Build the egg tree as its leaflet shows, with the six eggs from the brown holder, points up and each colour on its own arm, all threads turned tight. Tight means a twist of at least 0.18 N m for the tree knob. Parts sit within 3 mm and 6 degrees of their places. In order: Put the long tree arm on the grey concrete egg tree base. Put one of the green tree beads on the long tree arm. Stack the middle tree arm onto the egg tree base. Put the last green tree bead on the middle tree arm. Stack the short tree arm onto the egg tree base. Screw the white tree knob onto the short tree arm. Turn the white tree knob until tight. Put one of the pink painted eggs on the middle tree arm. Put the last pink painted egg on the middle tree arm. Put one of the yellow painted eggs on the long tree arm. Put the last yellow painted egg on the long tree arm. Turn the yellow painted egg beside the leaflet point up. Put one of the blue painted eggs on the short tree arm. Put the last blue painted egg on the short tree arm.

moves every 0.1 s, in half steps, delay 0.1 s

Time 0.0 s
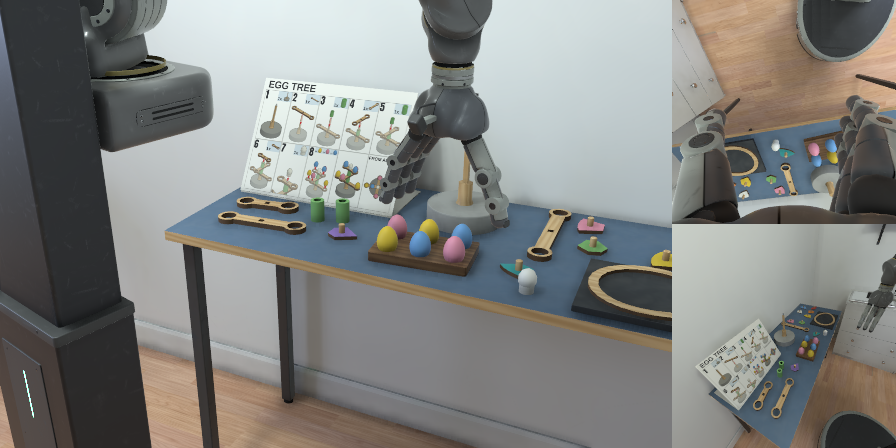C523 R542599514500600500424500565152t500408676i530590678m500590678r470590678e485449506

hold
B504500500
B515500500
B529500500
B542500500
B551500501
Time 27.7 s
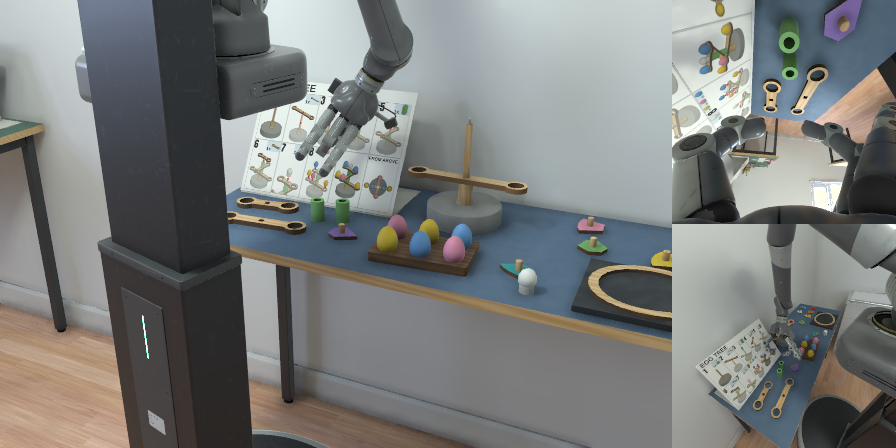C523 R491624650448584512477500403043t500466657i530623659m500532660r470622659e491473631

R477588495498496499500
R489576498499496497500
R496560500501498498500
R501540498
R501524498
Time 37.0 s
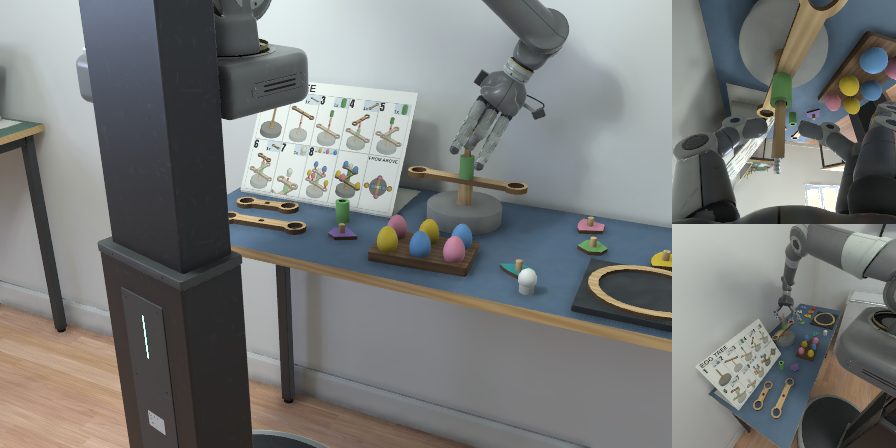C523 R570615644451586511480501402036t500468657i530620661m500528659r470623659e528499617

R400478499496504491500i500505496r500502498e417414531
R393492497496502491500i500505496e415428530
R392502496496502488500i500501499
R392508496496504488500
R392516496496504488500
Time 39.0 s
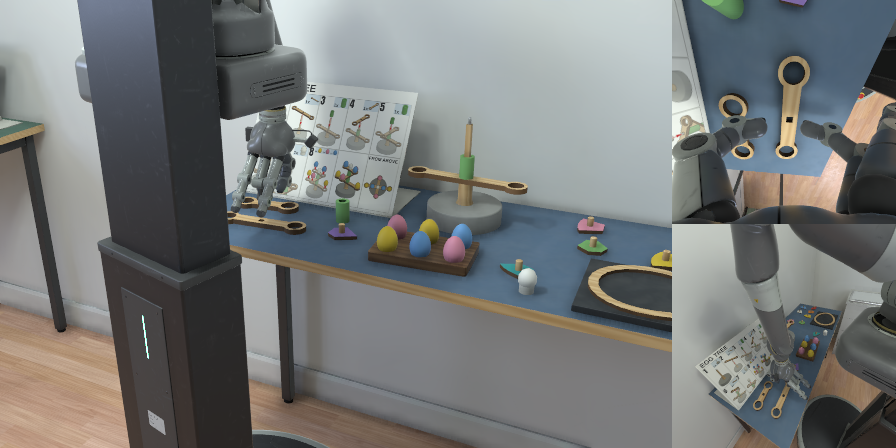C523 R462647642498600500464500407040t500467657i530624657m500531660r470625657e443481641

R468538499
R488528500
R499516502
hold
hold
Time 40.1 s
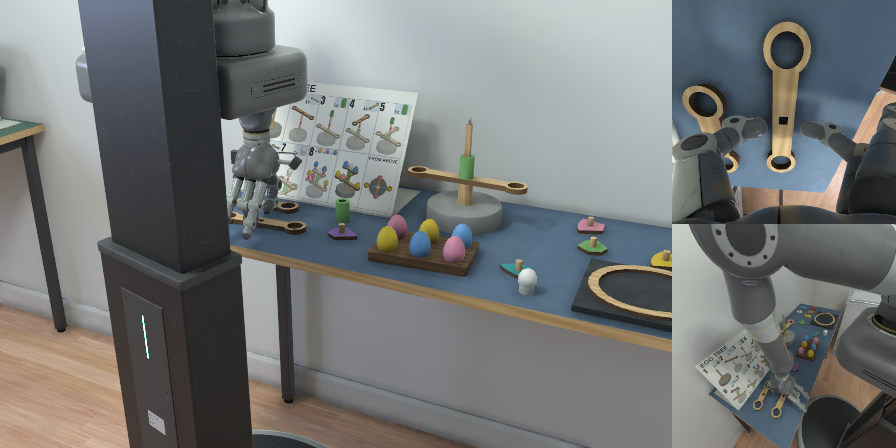C523 R455660641500600500463500407040t500467657i530624657m500531660r470625657e429494644

R501520498
hold
hold
Rt500505501m500496501
Rt500511501m500489501
Rt500502500i500499501m500498500r500499501
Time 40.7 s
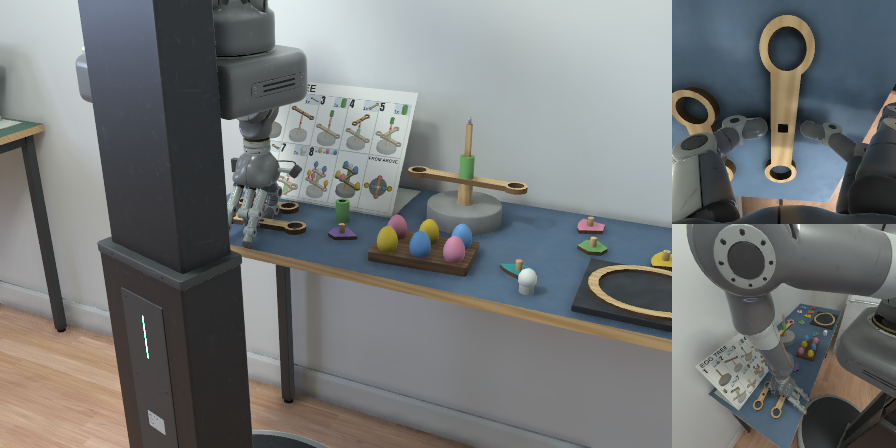C523 R455663641500600500463500407039t500468657i530624657m500530660r470625657e428500645

Rt500504499i500496504m500495498r500495504
Rt500504497i500493506m500493496r500493506
Rt500505498i500491507r500492506
Rt500505498i500490507r500492506
Ri500491507m500494498r500492506
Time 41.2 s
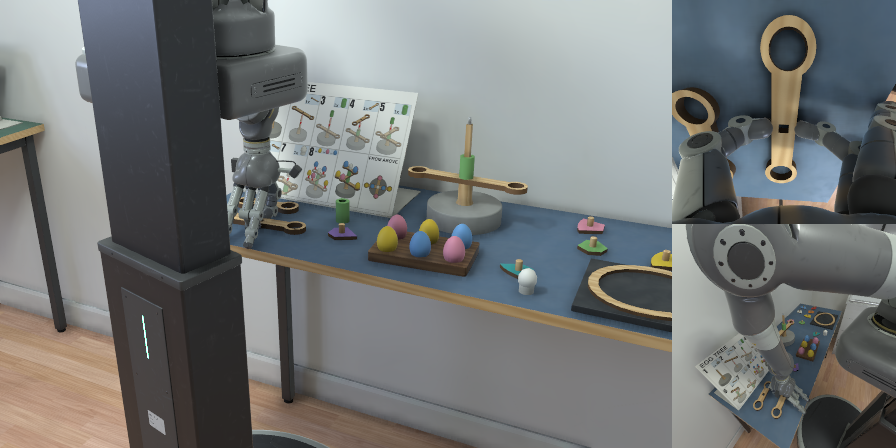C523 R455663641500600500463500407026t500474657i530619662m500523658r470619661e428500645

Ri500493505r500492505
Rt500505498i500494504m500493498r500492505
Rr500492505
R499500502i500492505r500492505
R499484502
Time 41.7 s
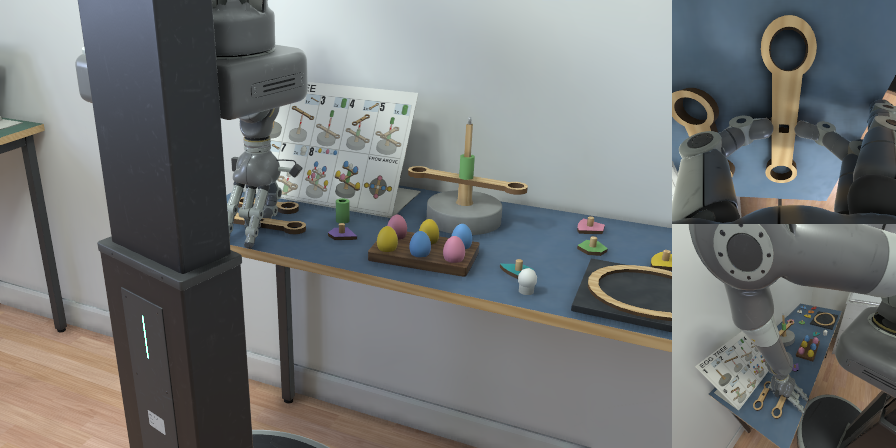C523 R456663641499600498463498407025t500475657i530614666m500523659r470613665e431498646

R505462503504498498500i500492505m500492497r500492505
R525442501503492499500i500492505r500493504
R550432503503486499500i500492504r500493504
R573432503502478501500r500494504
R585440504500472500500i500496502r500494503
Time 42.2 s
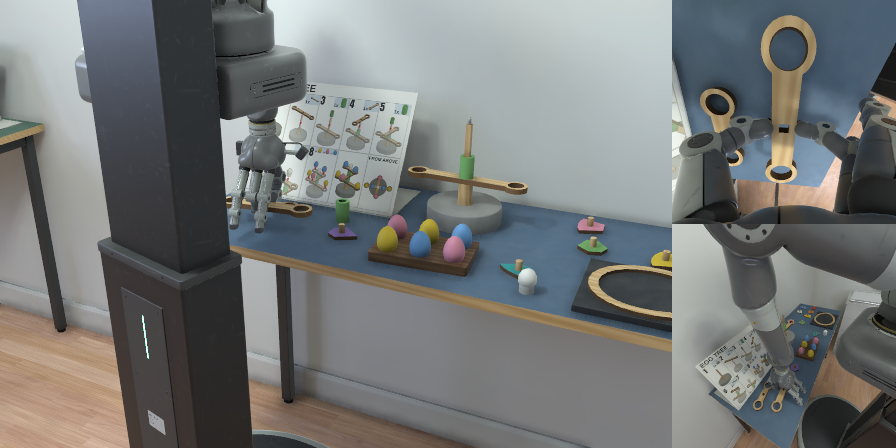C523 R461651641500600500468500405025t500475657i530603673m500523659r470602672e434487643

R592444503498468499500i500495502r500494503
R592446503500466500500
R592448503500464500500
R591448502500460500500
R589448504500458500500
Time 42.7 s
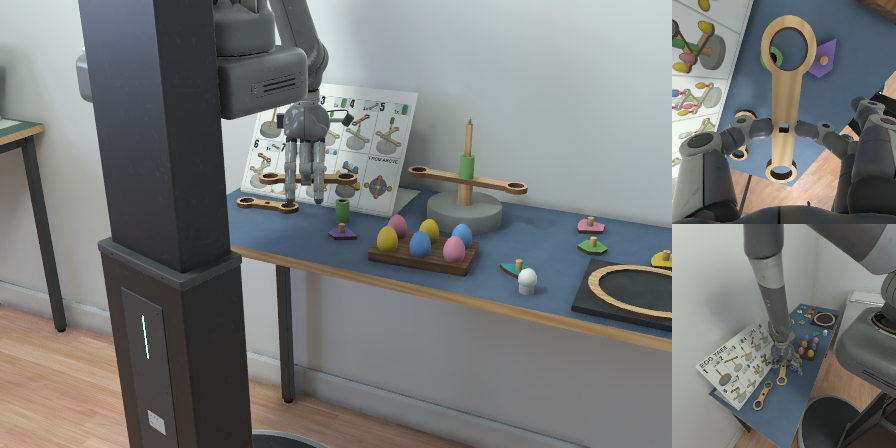C523 R486636642500600500499500400025t500475657i530595676m500523659r470595676e455472638

R589448504498458499500
R591448505498458499500
R591448505500456500500
R592448503500456500500
R592448503500456500500
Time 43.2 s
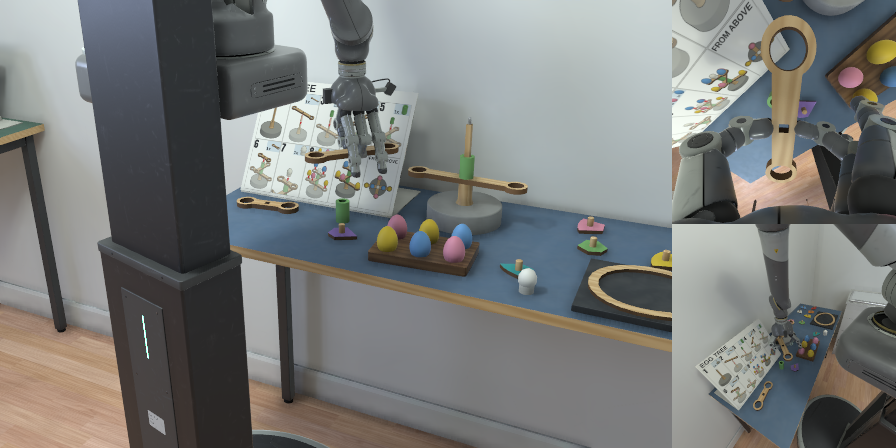C523 R511621643500600500540500408025t500475657i530595676m500523659r470595676e467464631

R591448505500458500500
R589448504500460500500
R592448503500462500500
R592450503500464500500
R592450503498468499500
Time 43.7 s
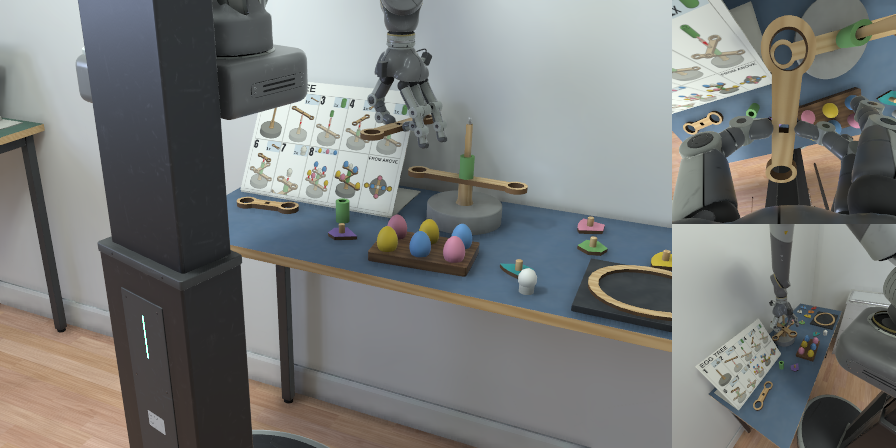C523 R536606644500600500572501431025t500475657i530595676m500523659r470595676e479459625

R589454504498474499500
R578464504500480500500
R564476503500484500500
R541494502500490500500
R516512501
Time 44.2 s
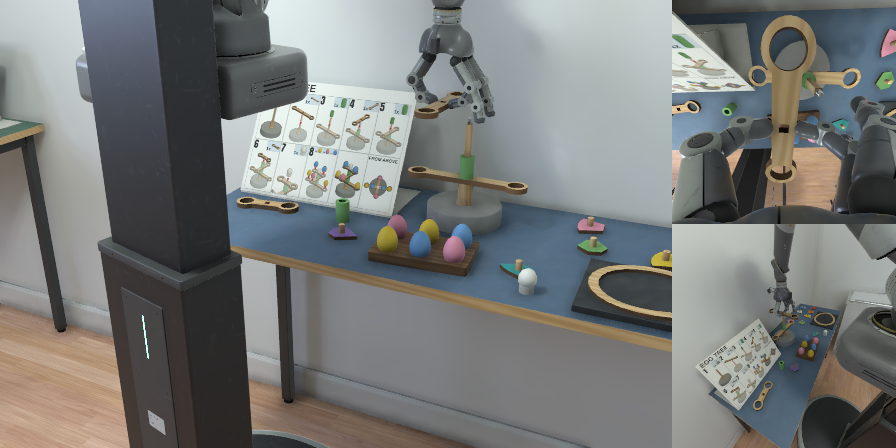C523 R559596645500600500587500450025t500475657i530595676m500523659r470595676e490460621

R502512501
R499504502
hold
hold
hold
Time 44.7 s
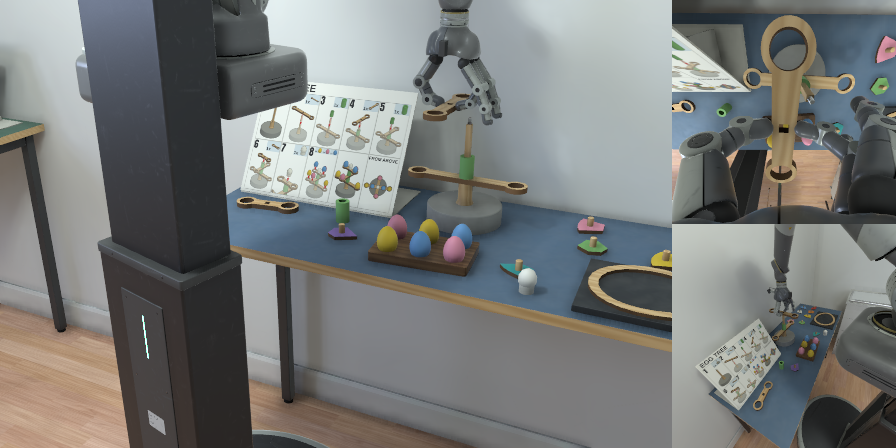C523 R561597645500600500588500452025t500475657i530595676m500523659r470595676e492462622

R527504503501500498500
R552508504
R556512502502498501500
R544514501
R523516500501500498500
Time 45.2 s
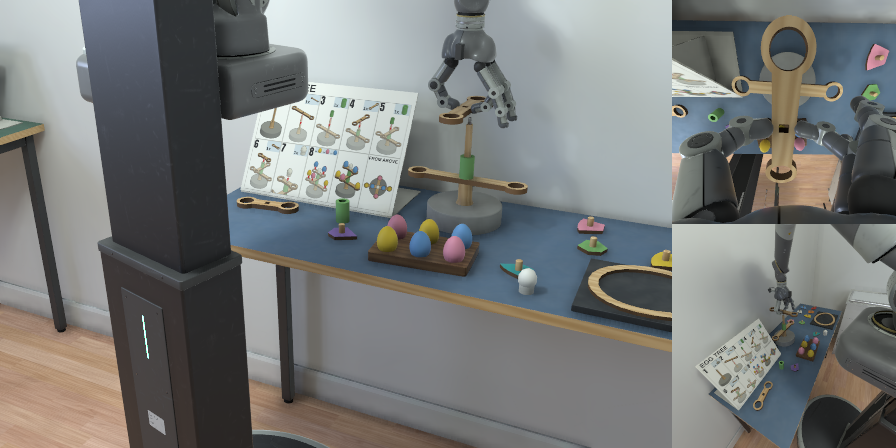C523 R570599645500600500588500452025t500475657i530595676m500523659r470595676e497466622

R506520501
R499524502
R500526500
R501522498
R500518500
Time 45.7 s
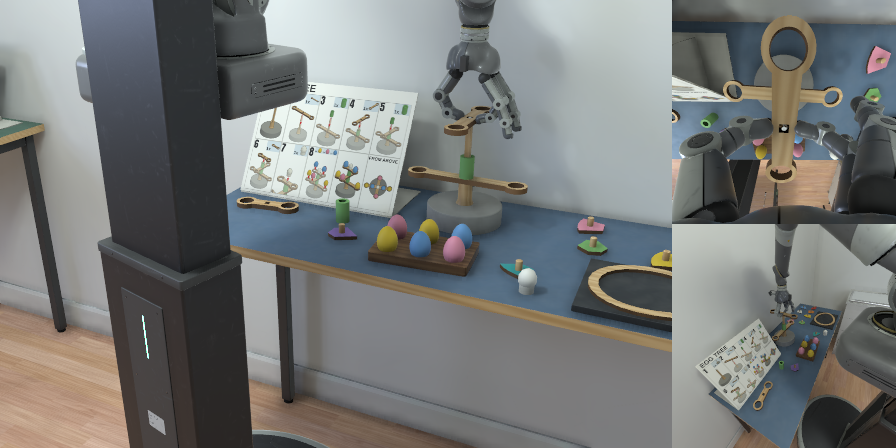C523 R572606646500600500588500452025t500475657i530595676m500523659r470595676e501471624

R500522500
R500526500
R500518500
hold
R498498499
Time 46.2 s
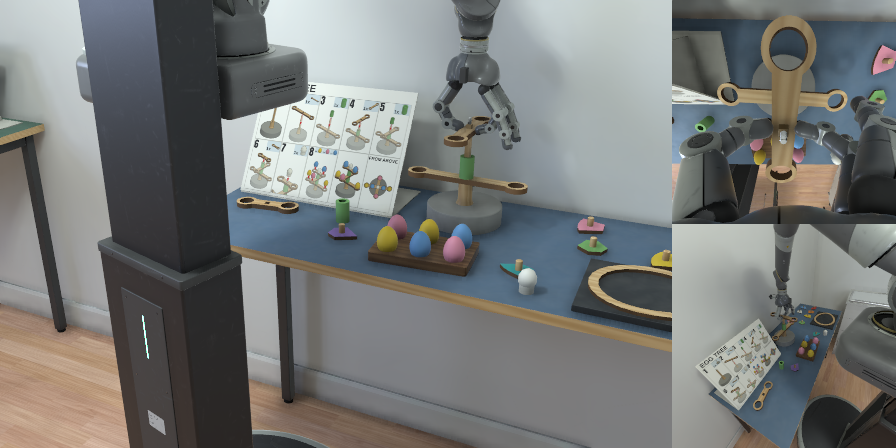C523 R572611646501600500588500452025t500475657i530595676m500523659r470595676e503474625

hold
R500504500
R500524500
R500546500e510532514
R500556500
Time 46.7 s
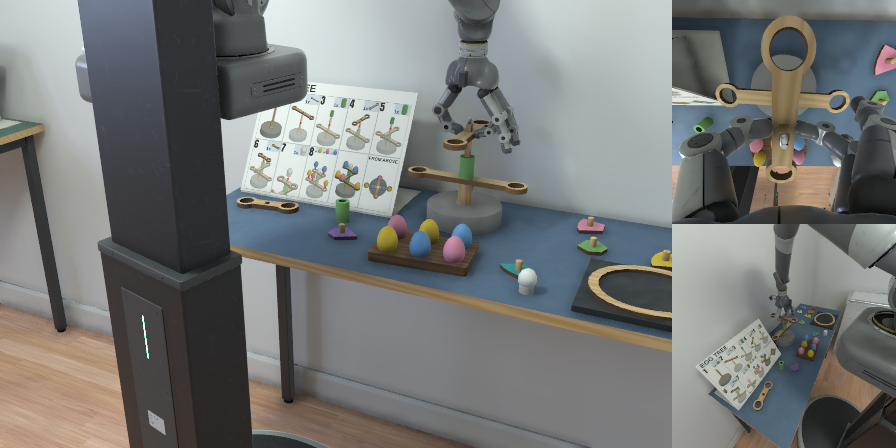C523 R572614646501600501588500452025t500475657i530595676m500523659r470595676e504475625

R500554500
R501536498
R501516498
hold
R498502499
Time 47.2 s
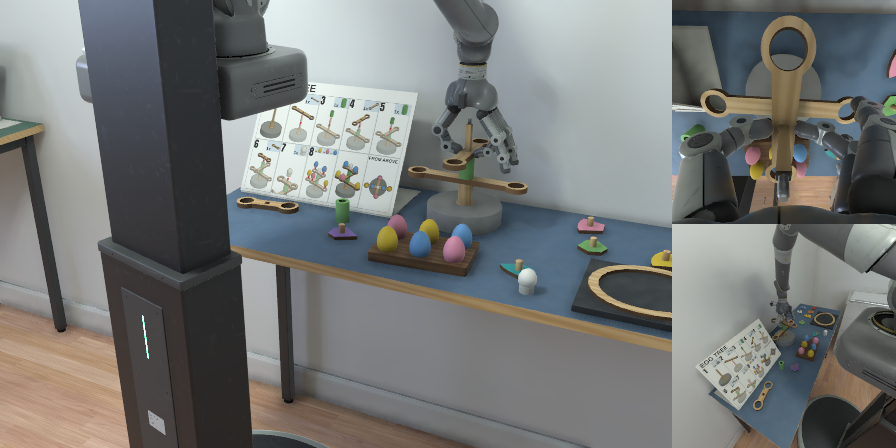C523 R572624646501600501588500452025t500475657i530595676m500523659r470595676e507483628

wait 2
Rt500504500m500494498
Rt500501500m500498499
Rt500499500m500501500
Rt500498500m500502500
Rt500496500m500503500
Rt500495500m500504500
Rt500494500i500514493m500505500r500514493
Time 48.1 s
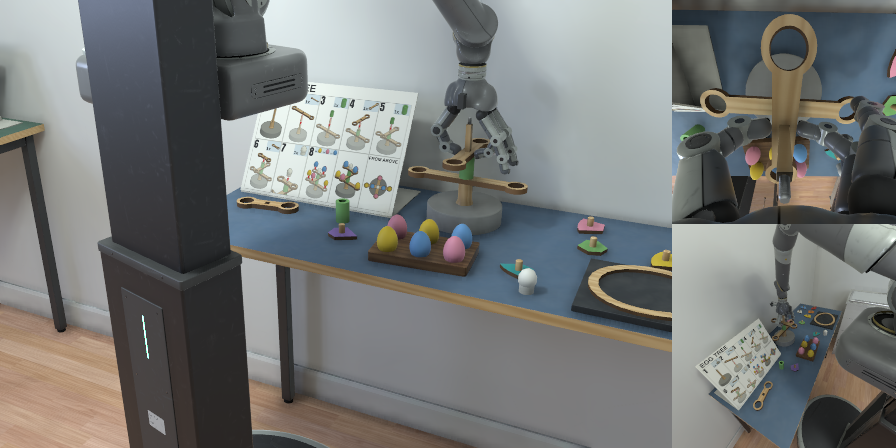C523 R572625646501600501588500452031t500472657i530595676m500526659r470595676e507483628

Ri500520489r500520489
Ri500522486m500503501r500520488
Ri500515489r500516489
R500488500t500498501i500510492m500502501r500511491
R500466500i500506495m500502500r500507494
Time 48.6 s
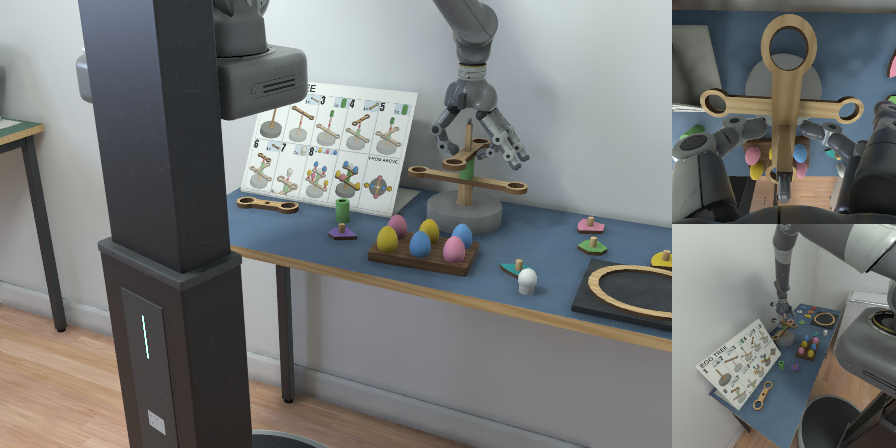C523 R572624645501600501588500452040t500467657i530619662m500531660r470619662e507483628

R500438500i500504497r500503497
R498412499r500503497
R497394501500498500500i500501499
R492390502499498502500
R482392498r500503497
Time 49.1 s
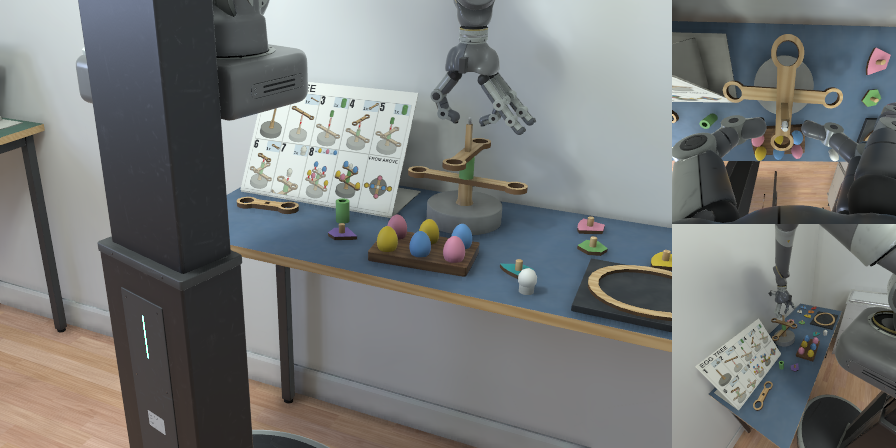C523 R572603646501600501588499453044t500466658i530624658m500533660r470619662e501470624

R469396500i500503497r500503497
R445422501499498502500r500503497
R419464501r500503497
R405506502
R402540502
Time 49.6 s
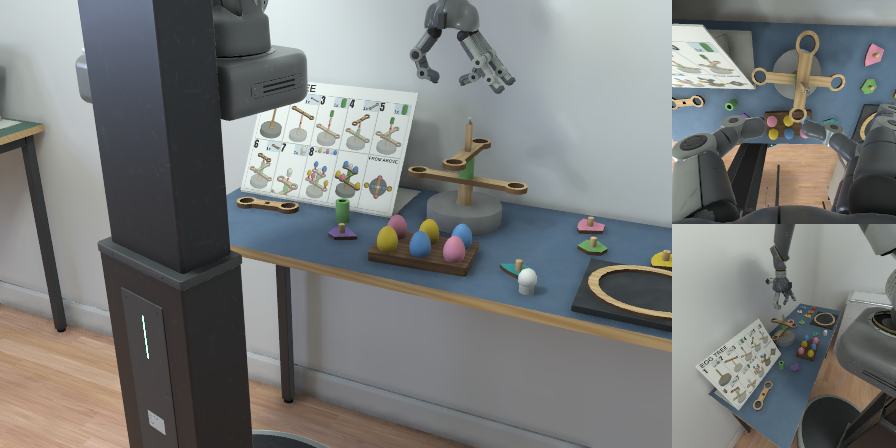C523 R557584646501600501589500454044t500466658i530622659m500533660r470616664e486454616

R409560502499498502500
R415570501r500506495
R420576500
R425580500500498500500
R426582501r500505496
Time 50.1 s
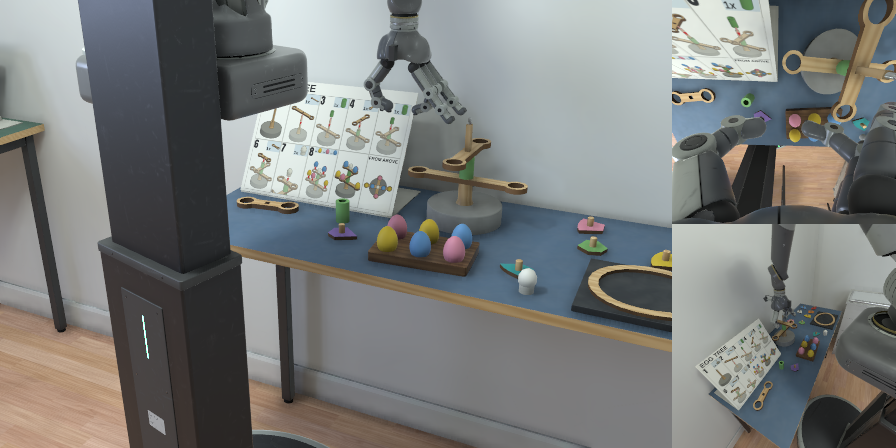C523 R533602646500600501589500455044t500466658i530622659m500533660r470618663e478454620

R431584502r500505496
R434588499r500505496
R437588499500498500500r500504496
R437588499
R438588501r500503497
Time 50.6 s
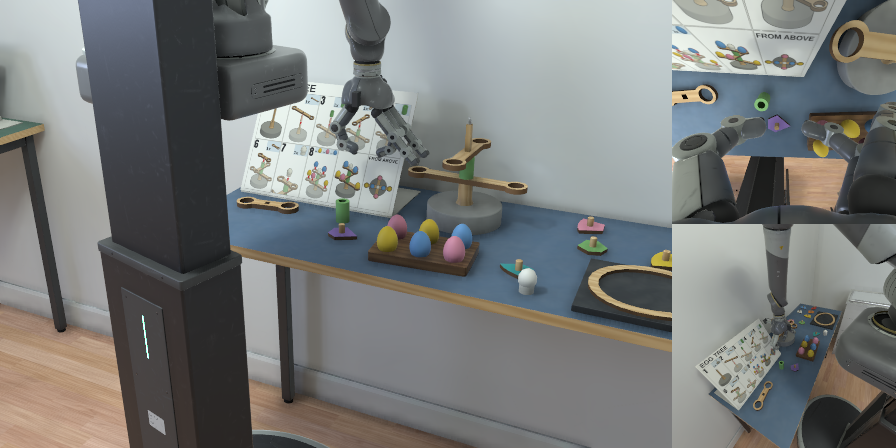C523 R514626647500600500590500456044t500466658i530622659m500533660r470622659e479464629

R445582501
R457572501r500503497
R472556499r500504496
R488538500
R497522501
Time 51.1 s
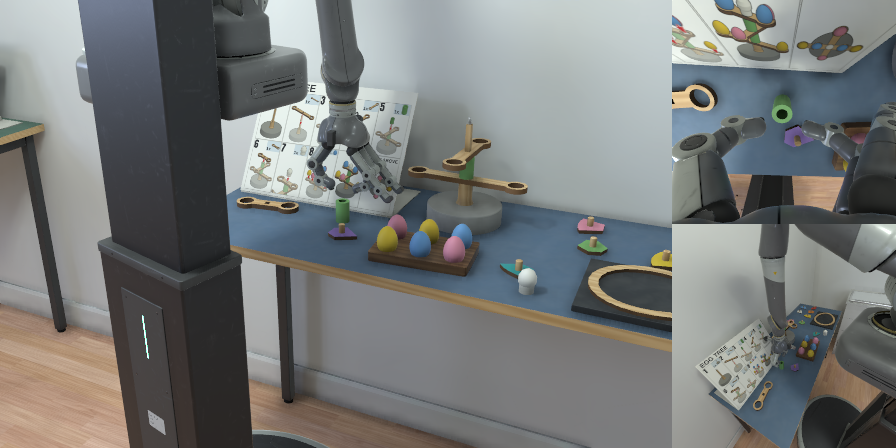C523 R503645647500600500590499456044t500466658i530622659m500533660r470621660e487478636

R500510500
hold
hold
hold
hold
R500516500
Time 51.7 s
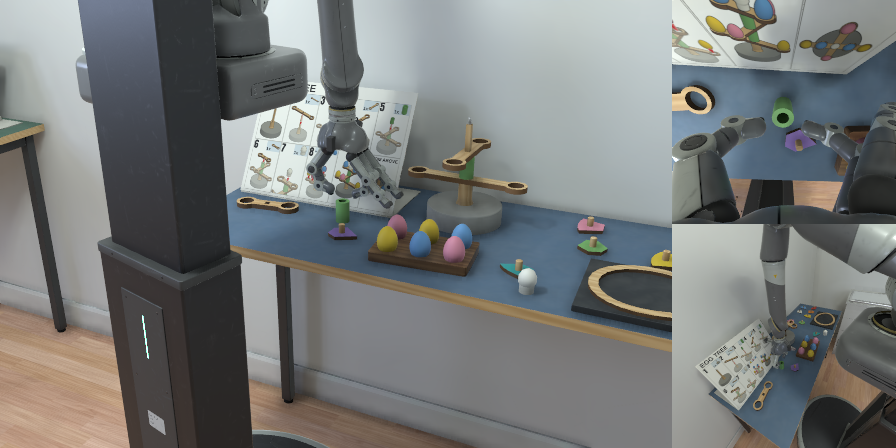C523 R503647647500600500590500456044t500466658i530622659m500533660r470621660e490481636

R500532500
R498538499
R500534500
R498522499
hold
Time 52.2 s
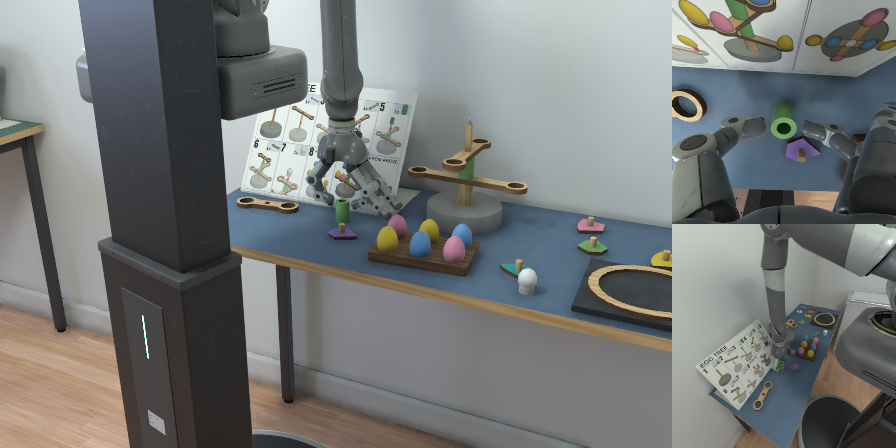C523 R502655647500600500590500456044t500466658i530622659m500533660r470621660e495488637

hold
hold
Rt500506500i500503497m500492500r500504497
Rm500488500
Rt500506500m500490500
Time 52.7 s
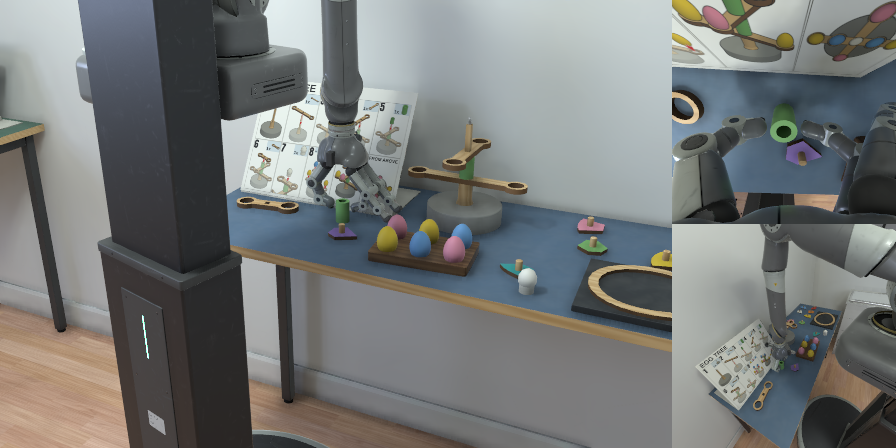C523 R502656647500600500590500456038t500468658i530622660m500529660r470623659e496489637

Rt500504500i500503497m500495500
Rt500499500m500499500
Rt500500499i500502498m500496498r500498502
Rt500502497i500498501m500493496r500493506
Rt500504497i500494505m500492496
Ri500493505r500492506
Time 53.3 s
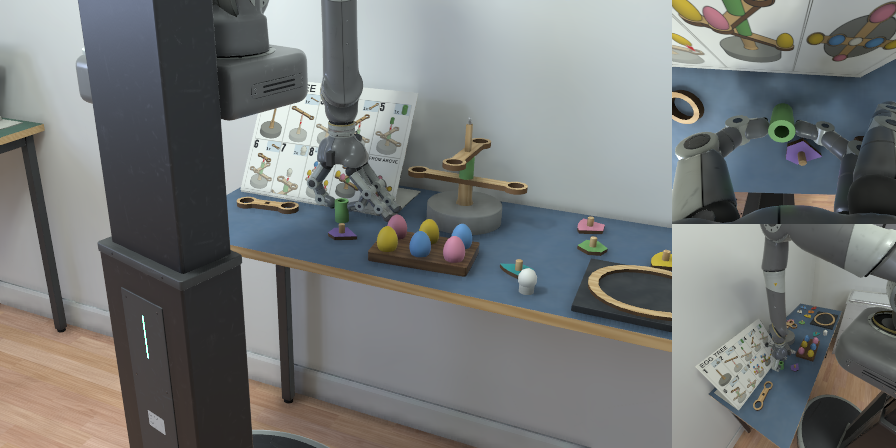C523 R502656647500600500590500456028t500470658i530619662m500522660r470623659e496489637

R502496501t500506499i500494504m500492498r500492506
R500486500i500495503r500492506
R500472500i500492505r500492505
R504450498i500492505m500491496r500492505
R513424499t500505498i500492504r500492505
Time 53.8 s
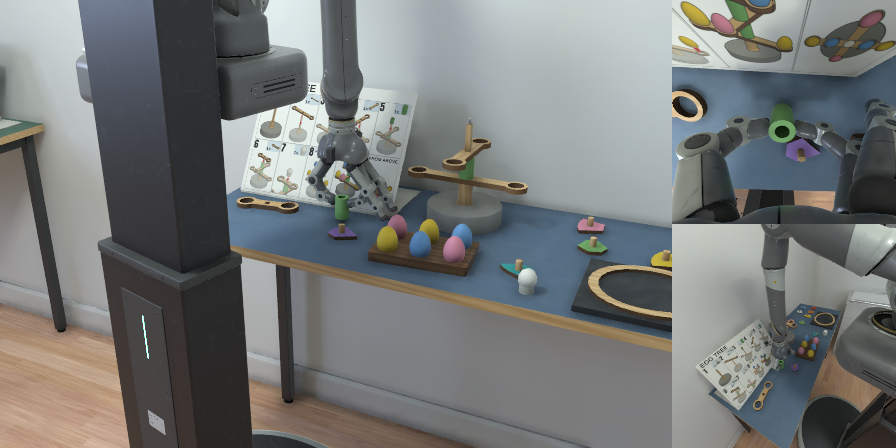C523 R502653647500600500590500456027t500472658i530609669m500522660r470610668e494486637

R522408499i500495503r500492505
R536406499i500496502r500493504
R548410499i500495502e442444480
R555416499i500497501e456454480
R559418499i500497501r500498501
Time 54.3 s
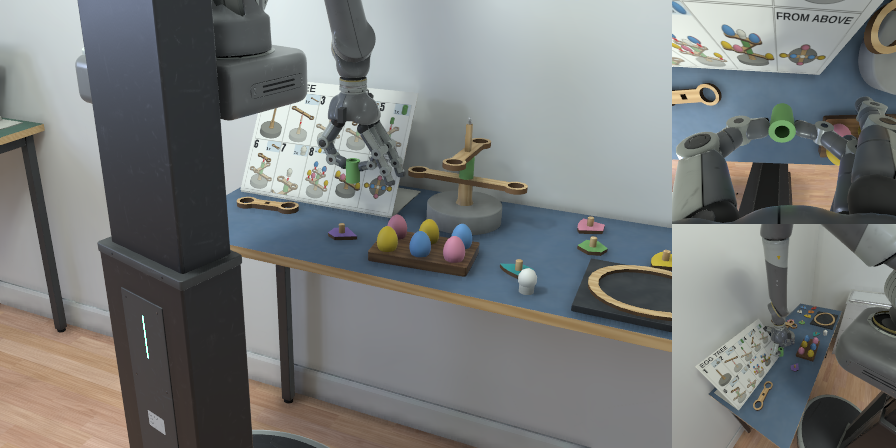C523 R510629647500600501590500456027t500472658i530599675m500522660r470599675e480467631

R565420498i500497501
R568422497
R569424498
R572428498
R577432498
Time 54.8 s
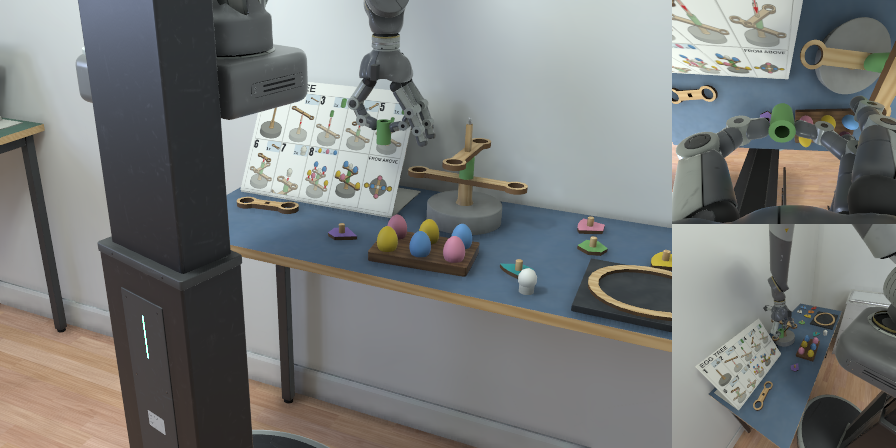C523 R528607646500600501590500456027t500472658i530595676m500522660r470598675e477456623

R581440499
R588448498
R591456498
R593464499
R585474499
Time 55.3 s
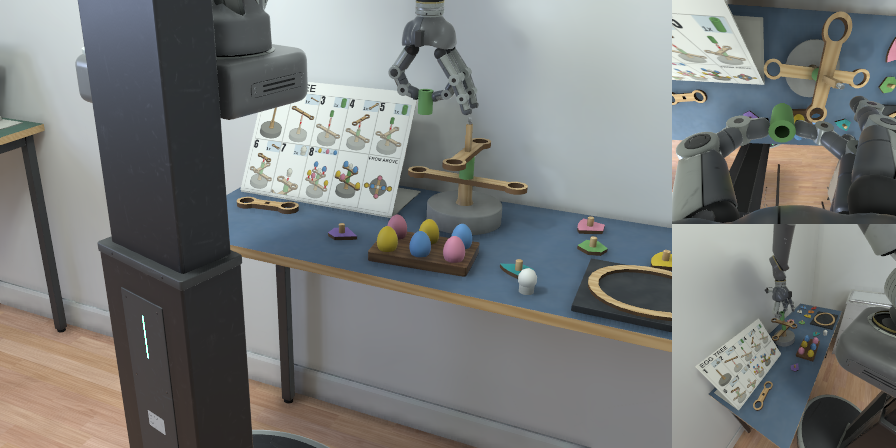C523 R551591645500600500590500456027t500472658i530594676m500522660r470598675e483455619

R575486497
R553498498500500500500
R524514499
R504516500
R499508502
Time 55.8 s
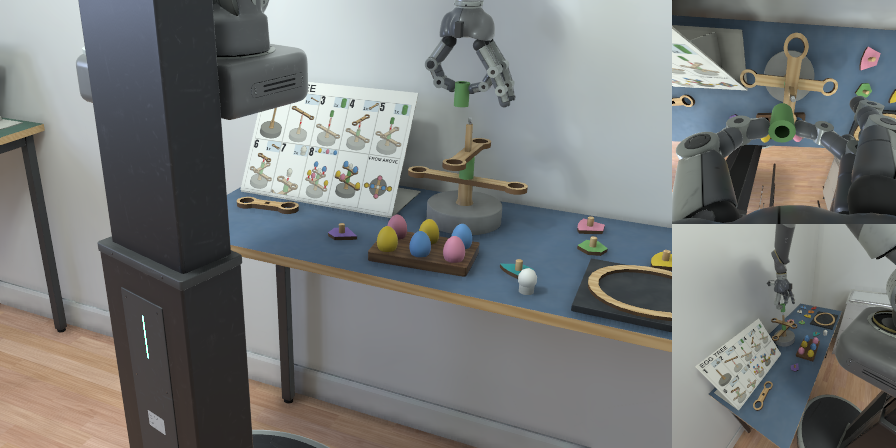C523 R568589645499600500590501456027t500472658i530594676m500522660r470598675e493460619

hold
R500500500
hold
hold
R511504502
